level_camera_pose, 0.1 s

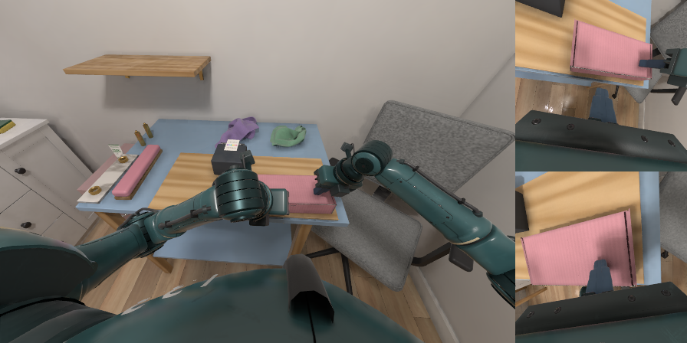R 190 436 356, -25 92 32, 97 25 5, 0. L 31 371 256, 28 83 49, 96 -22 -17, 0. Base. Camera 513, 0 70 71, 100 0 0
R548609339475592532597525505000 L508593314528583549596478483000 B500500500

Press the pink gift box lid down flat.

R548610339475592531597525505000 L508593314527583548596478483000
